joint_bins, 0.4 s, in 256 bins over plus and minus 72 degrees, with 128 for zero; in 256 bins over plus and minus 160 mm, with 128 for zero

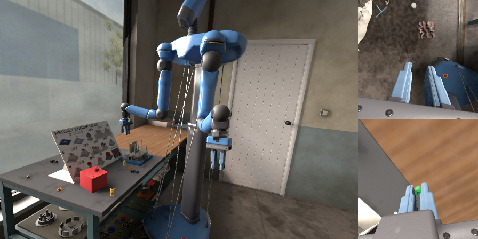R joints 55 -6 106 -7 -102 25, 237 -486 134, -12 -5 -99, -98 -14 12, 11. L joints 51 -8 125 -1 -107 144, 286 471 226, 10 14 -98, 26 -96 -11, 24. Torso joints 836. Base. Camera 873 841 527, -67 -72 -17, -74 67 8

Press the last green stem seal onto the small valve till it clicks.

97 119 141 127 119 157 1 128 128 128 128 128 128 66 128 128 128 128
